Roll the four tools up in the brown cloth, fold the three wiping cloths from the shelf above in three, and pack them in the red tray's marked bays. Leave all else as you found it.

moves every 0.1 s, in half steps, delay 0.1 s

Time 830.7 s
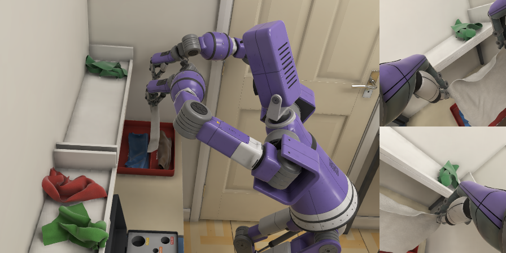C536 R485740660485598512403483519000t516543625i525551626m505545625r490543555e587709674 L486741612486598517597517482000t515461625i525453625m503455625r490457556e518695523

hold
hold
hold
hold
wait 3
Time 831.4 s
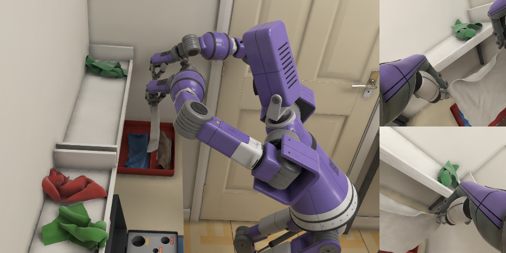C536 R485740660485598512403483519000t516543625i525551626m505545625r490543555e587709674 L486741612486598517597517482000t515461625i525453625m503455625r490457556e518695523

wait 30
R498500501 L496500499
R491502502500500502500 L492500500500500502500
R485502500 L486502498501500504500
R483502502501500504500 L484504500501500504500
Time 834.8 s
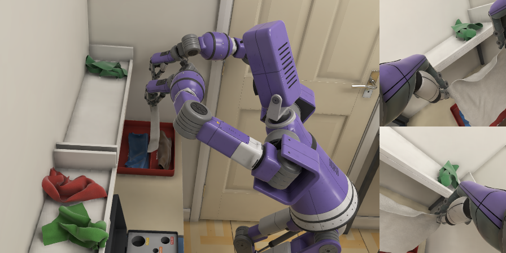C536 R485741660485598512403483519000t516543625i525551626m505545625r490543555e586709673 L485740612485597517597518482000t515461625i525453625m503455625r490457556e518695523

R479500501501498504500 L480504499501500504500
R477502502500498506500 L478504498501500504500
R477500502500500506500 L476504498501500504500
R477500500 L474504497501500504500
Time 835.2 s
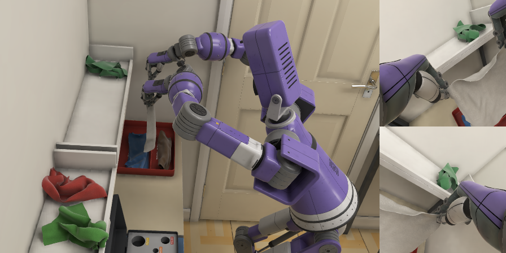C536 R480741660482598512404480518000t516543625i525551626m505545625r490543555e584709673 L481741612482597518596521482000t515461625i525453625m503455625r490457556e518696523

R477500500501500504500 L476502498500500506500e500500500
R477502502500500506500 L476504496500500506500e500498500
R477504502500500506500 L478504498500500506500
R479504503502500507500 L478506498502500507500
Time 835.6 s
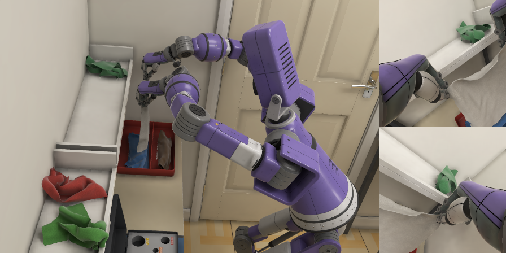C536 R475741661478597513405476518000t516543625i525551626m505545625r490543555e581709672 L476742612479596518595524482000t515461625i525453625m503455625r490457556e517697523

R481508501502500507500 L482510499502500507500
R485512500500500506500 L486512498502500507500
R489516501500500508500 L490516498500500506500
R491518502502500509500 L494518499500500506500
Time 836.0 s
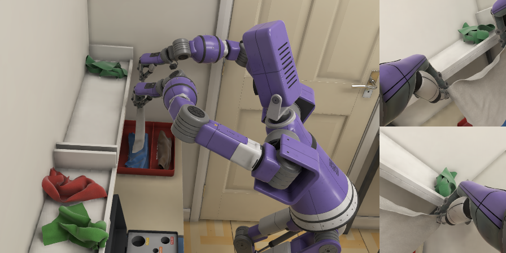C536 R471743661474596513406472518000t516543625i525551626m505545625r490543555e579710671 L472744612474595519594529482000t515461625i525453625m503455625r490457556e517699523

R496520501502500509500 L498520500502500507500
R500520500502500507500 L500520500502500507500
R504522501500500506500 L502522499500500506500
R506522500500500506500e513506505 L506522500500500506500
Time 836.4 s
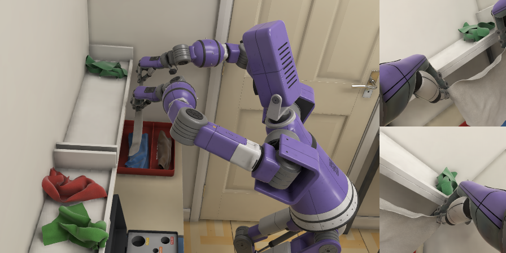C536 R470746661469594515407466518000t516543625i525551626m505545625r490543555e580713672 L471748612470593520593534482000t515461625i525453625m503455625r490457556e516701522

R510520501 L510522501500500506500
R516518500501500504500 L515520500501500504500
R518516501 L516516500e501500504
R516512500 L516512500
